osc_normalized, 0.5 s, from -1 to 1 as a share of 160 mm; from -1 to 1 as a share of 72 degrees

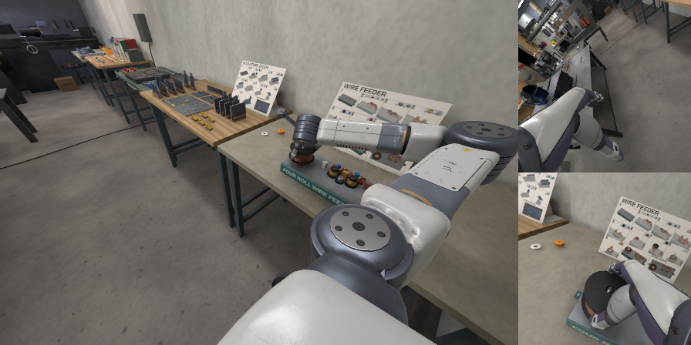R 327 -665 109, 34 -19 -92, -15 -98 14, 84, tips 14 0 124, 20 102 124, 3 95 125, -13 92 122, -27 92 108. L 516 364 574, 0 0 -100, -100 0 0, 96, tips 15 12 123, 21 -106 124, 4 -106 125, -13 -107 122, -28 -104 102. Base. Head -55 40. Camera 100 -71 504, 45 -63 -64, -81 -58 0

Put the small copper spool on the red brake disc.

[0.001, 0.000, -0.075, 0.000, 0.000, 0.000, -0.44, 0.000, 0.000, 0.000, 0.000, 0.000, 0.000, 0.000, 0.000, 0.000, 0.000, 0.000, 0.000, 0.000, 0.000, 0.000, 0.000, 0.000, 0.000, 0.000, 0.000, 0.000, -1.00, 0.000, 0.000, 0.000, 0.000, 0.000, 0.000, 0.000, 0.000, 0.000, 0.000, 0.000, 0.000, 0.000, 0.000, 0.000, 0.000, 0.000, 0.000, 0.000, 0.000]
